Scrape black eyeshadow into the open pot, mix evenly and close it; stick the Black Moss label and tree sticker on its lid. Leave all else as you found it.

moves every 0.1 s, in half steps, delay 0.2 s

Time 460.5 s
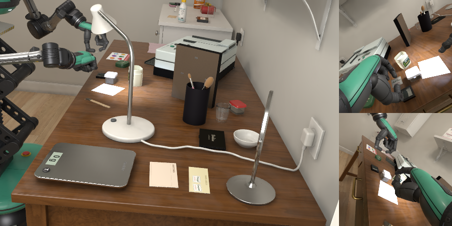C524 R433611580524586544541450576000t533578595i529610621m505540564r490537559l478538555e332588529 L437600630529593480406532512011t516477607i519446608m506456566r490459560l478459554e354598705

B500516501
B500510500
B500505500
hold
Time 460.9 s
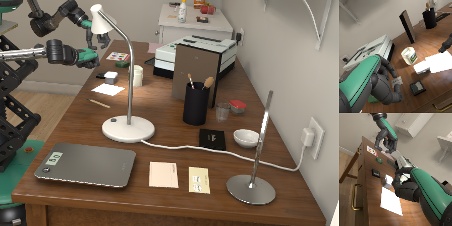C524 R433611589524587544541450576000t533578595i529610621m505540564r490537559l478538555e333588539 L437600639529593480406532511011t516477607i519446608m506456566r490459560l478459554e354598715

hold
hold
hold
hold
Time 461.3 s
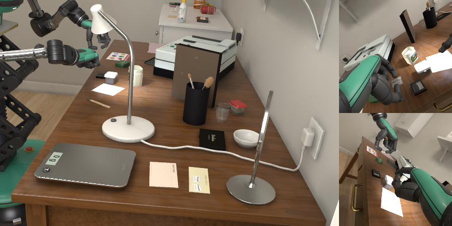C524 R434611589524586544541450576000t533578595i529610621m505540564r490537559l478538555e333588541 L437600640529593480406532512011t516477607i519446608m506456566r490459560l478459554e354598716

hold
hold
R532526509 L525512464505496512500
R561548519 L549526427507492525500e581488415
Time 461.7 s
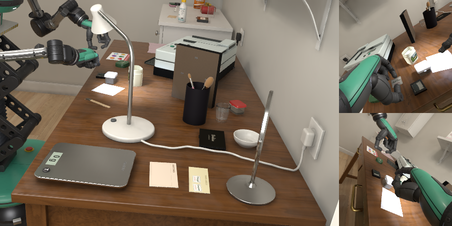C524 R434611589524586544541450576000t533578595i529610621m505540564r490537559l478538555e333588541 L437600640529593480406532511011t516477607i519446608m506456566r490459560l478459554e354598716

R548536514 L561528410508492530500e609464419
R518512506 L559528418509492528500e600452426
R499500502498500499500 L546522441507494520500e565460436
L531518462505496512500e534476453
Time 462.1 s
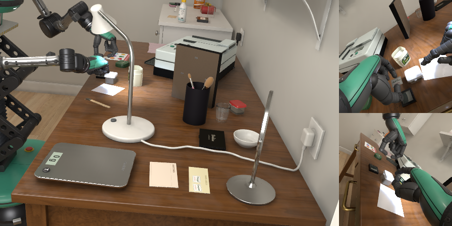C524 R442618592524586544541450576000t533578595i529610621m505540564r490537559l478538555e341590544 L447606625513598486401515508011t516477607i519446608m506456566r490459559l478459554e369595703

L524518482501498505500
L520518493
L512512500
hold
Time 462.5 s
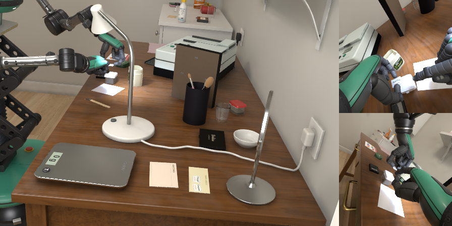C524 R442618592524587544541450576000t533578595i529610621m505540564r490537559l478538555e341590544 L453610618505599490400506506011t516477607i519446608m506456566r490459559l478459554e378589692

hold
L500498500
hold
hold
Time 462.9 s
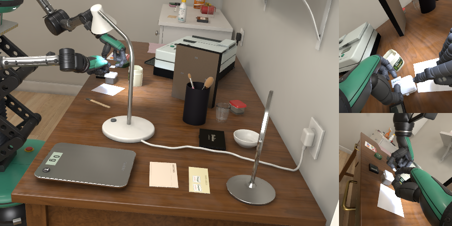C524 R442618592524587544541450576000t533578595i529610621m505540564r490537559l478538555e341590544 L455612618505599489400506505011t516477607i519446608m506456566r490459559l478459554e379589692

hold
hold
hold
hold
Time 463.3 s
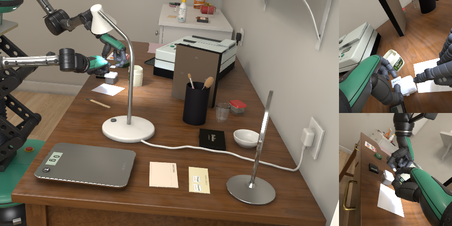C524 R442618592524587544541450576000t533578595i529610621m505540564r490537559l478538555e341590544 L455612618505599489400506505011t516477607i519446608m506456566r490459559l478459554e379589692

hold
hold
R513508510 L500516500500502500500
R525516517 L503530499500504500500
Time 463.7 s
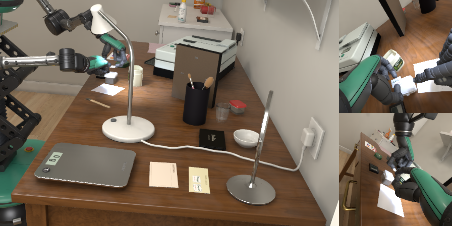C524 R442618592524587544541450576000t533578595i529610621m505540564r490537559l478538555e341590544 L455612618506599489400506505011t516477607i519446608m506456566r490459559l478459554e379589692

R529518521 L502526501
R526518522 L502514501
R516510512500500500500 L500510500
L500506500
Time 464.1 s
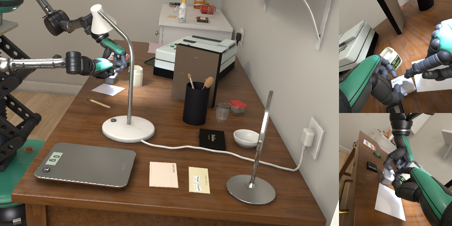C524 R446621595524587544541450576000t533578595i529610621m505540564r490537559l478538555e345591547 L455616618505599489400506507011t516477607i519446608m506456566r490459559l478459554e378589692

L498502499t501498498
R497500501
hold
hold
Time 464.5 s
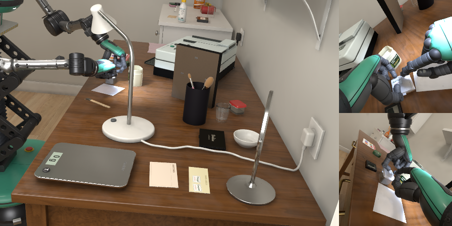C524 R448623597524587544541450576000t533578595i529610621m505540564r490537559l478538555e347592548 L455618618505599489400506507011t517477606i519445609m506456566r490459559l478459554e377590692

hold
hold
L501500503
hold
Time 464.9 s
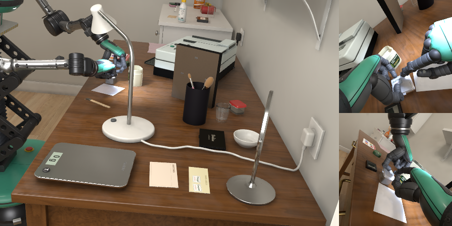C524 R448623597524587544541450577000t533578595i529610621m505540564r490537559l478538555e347592548 L455618618505599489400506507011t517476606i519445609m506456566r490459559l478459554e377590692

hold
L500498500
hold
Lt499499500
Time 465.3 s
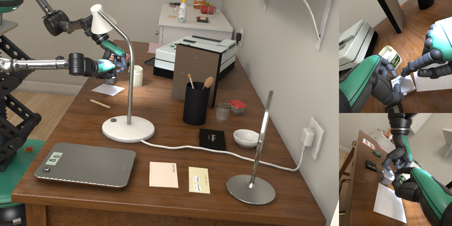C524 R448623597524587544541450576000t533578595i529610621m505540564r490537559l478538555e347592548 L456618618505599489400506507011t517476606i519445609m506456566r490459559l478459554e377590692

hold
hold
hold
hold
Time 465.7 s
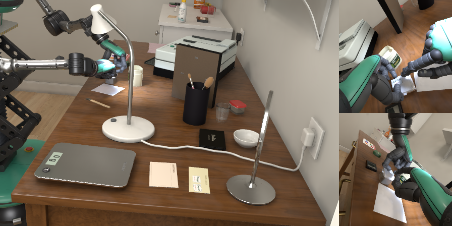C524 R448623597524587544541450576000t533578595i529610621m505540564r490537559l478538555e347592548 L456618618505599489400506507011t516476607i519445609m506456566r490459559l478459554e377590692

hold
hold
hold
hold
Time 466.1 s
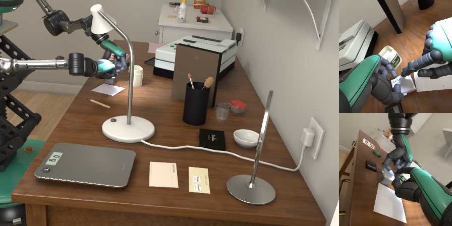C524 R448623597524587544541450576000t533578595i529610621m505540564r490537559l478538555e347592548 L456618618505599489400506507011t516476607i519445609m506456566r490459559l478459554e377590692

hold
hold
hold
L500500500t500499499i501504497
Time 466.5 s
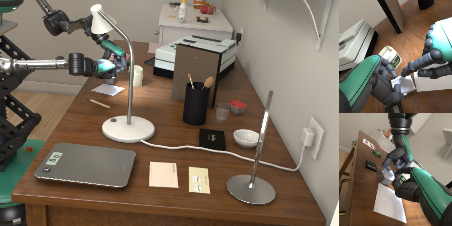C524 R448623597524587544541450576000t533578595i529610621m505540564r490537559l478538555e347592548 L456618618505599489400506507011t516476607i519445609m506456566r490459559l478459554e377590692

L498502499
L498504499
L498504499
hold
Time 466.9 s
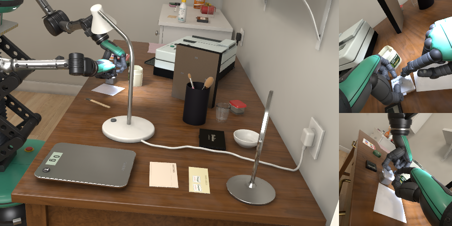C524 R448623597524587544541450576000t533578595i529610621m505540564r490537559l478538555e347592548 L455618618505599489400506507011t516477607i519446608m506456566r490459559l478459554e377590692

hold
hold
hold
L500502500
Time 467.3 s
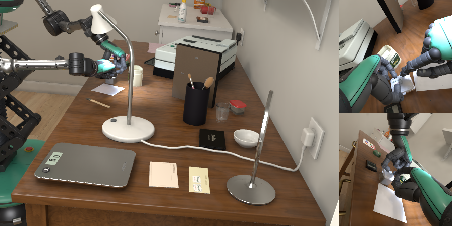C524 R448623597524587544541450577000t533578595i529610621m505540564r490537559l478538555e347592548 L455619618505599489400506507011t516477607i519446608m506456566r490459559l478459554e377590692

hold
hold
L500502500
hold
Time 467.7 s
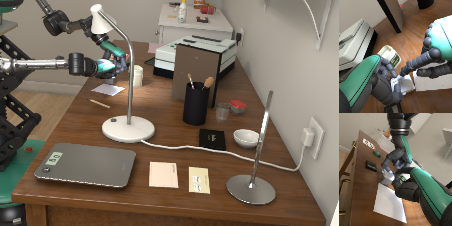C524 R448623597524587544541450577000t533578595i529610621m505540564r490537559l478538555e347592548 L455619618505599489400506507011t516477607i519446608m506456566r490459559l478459554e377590692

hold
hold
hold
hold
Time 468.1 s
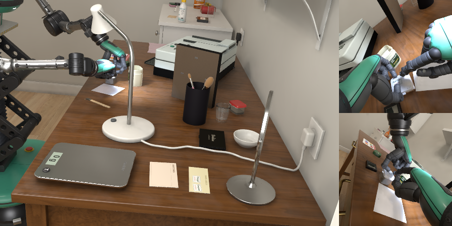C524 R448623597524587544541450576000t533578595i529610621m505540564r490537559l478538555e347592548 L455619618505599489400506507011t516477606i519446608m506456566r490459559l478459554e377590692

R503506515
R505512528 L500500500
R504514525
R501512514 L500498500
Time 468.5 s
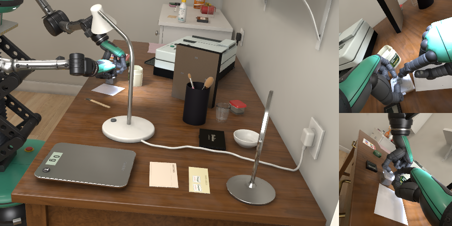C524 R448624599524587544541450576000t533578595i529610621m505540564r490537559l478538555e347592549 L455619618505599489400506507011t516477606i519446608m506456566r490459559l478459554e377590692

R501510505
R501510503
R499510502
R499512502
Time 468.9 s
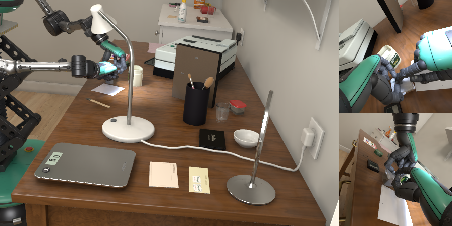C524 R449626602524587544541450577000t533578595i529610621m505540564r490537559l478538555e348593551 L455619618505599489400506507011t516477607i519446608m506456566r490459559l478459554e377590692

R500510500i500498501
Lt500498499i500504499
Ri499495502 Lt501498500
hold
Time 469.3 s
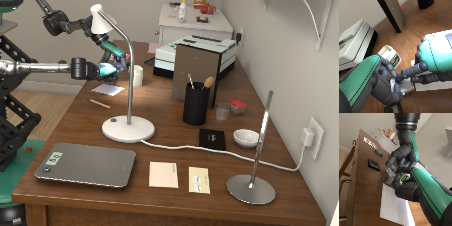C524 R449627602524586545540449576000t533578595i530614620m505540564r490537559l478538555e348594552 L455619618505599489400506507009t516476606i519447607m506456566r490459559l478459554e377590692

Ri498494503 Lt501496501i500499500m500501508r500501507l501502506
Ri498493503 Lt501495500
Lt500495500
Lt500495500
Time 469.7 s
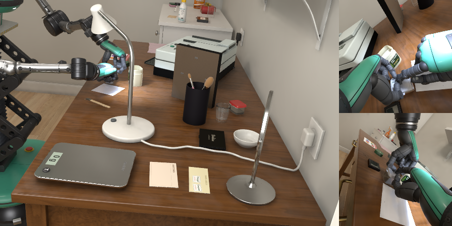C524 R449627602524586545540449576000t533578595i529613620m505540564r490537559l478538555e348594552 L455618618505599489400506507005t517472606i519447608m506457570r490460563l479461557e377590692

Lt500499500i500502499
Ri499493503 Lt501499499i501504498m500500498r500500497l500499498
Ri499492503 Lt500498499i500502499m500499500r500500499l500500499
Lt500496498i500503498m500500498r500500498l500500498
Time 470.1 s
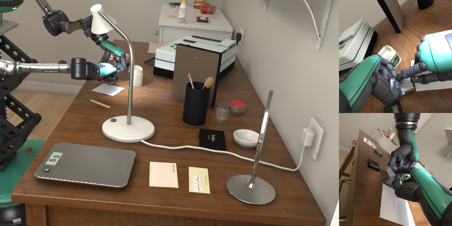C524 R449627602524586545540449576000t533578595i529612621m505540564r490537559l478538555e348594552 L455618618505599489400506507002t517468607i519446608m506457574r490460566l479461560e377590692

Ri499491503 Li500503498m500500497r500500497l501500497
Lt500497499
Lt500499500i500501500m500500503r500500503l500500502
Lt500497498i500503498m500500502r500500502l500500502
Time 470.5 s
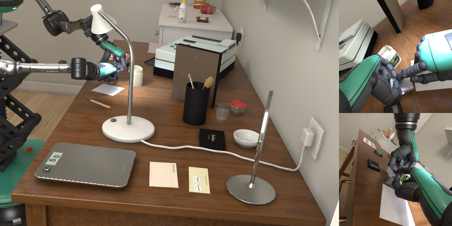C524 R449627602524586545540449576000t533578595i528612621m505540564r490537559l478538555e348594552 L455618618505599489400506507000t517466606i519446608m506457571r490460563l479461557e377590692

Ri500491502 Li501504498m500500499r500499499l500499500
Lm500500497r500500497l501499497
Ri500490503 Lm500500497r500500497
Lm500500497r500500497l500500498
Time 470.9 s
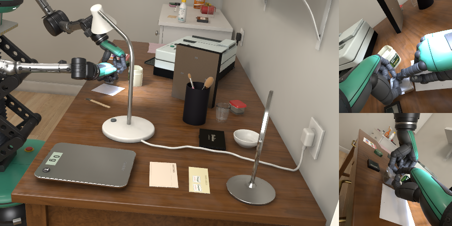C524 R449627602524586545541449576000t533578595i528611621m505540564r490537559l478538555e348594552 L455618618505599489400506507000t517466607i519445608m507457572r490460564l478461558e377590692

Lt500498499i500503499
Ri501490503 Lt500499499i500501499m500500501r500500501
Ri501489503 L500500500t500501500i500499500l500500501
hold
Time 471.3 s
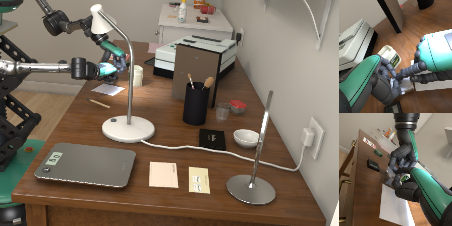C524 R449627602524586545541449576000t533578595i528611621m505540564r490537559l478538555e348594552 L455618618505599489400506507000t517466607i519445608m507457568r490459560l478460555e377590692

Ri500489504 Lt500502500i500498500
Lt500503500i500497500
Lt500505500i499494500m500500501l501500501
Lt499510499i498488499m500500502r500500502l501500502
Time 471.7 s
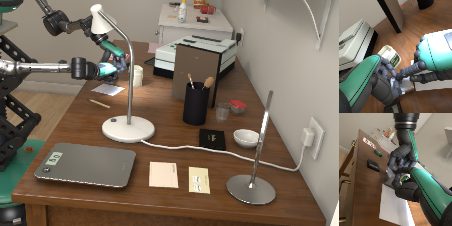C524 R449627602524586545541449576000t533578595i529610621m505540564r490537559l478538555e348594552 L455618618505599489400506507003t517468607i519443608m507457570r490460562l478460556e377590692

Lt499509500m500500503l501501502
Lt499505500m500500503r500500502l500500502
Lt500499500r500500502l500500502
Ri499489503 Li500499500r500500502
